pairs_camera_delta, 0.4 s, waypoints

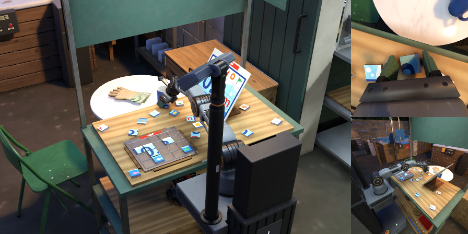R -66 -83 2537, -43 51 75, 60 -46 66, 57. Base. Camera 1419, -1 -82 -57

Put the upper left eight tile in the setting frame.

position x=+0 y=-1 z=-1 grip=-21 | base forward=+0 left=+0 turn_left=+0.0
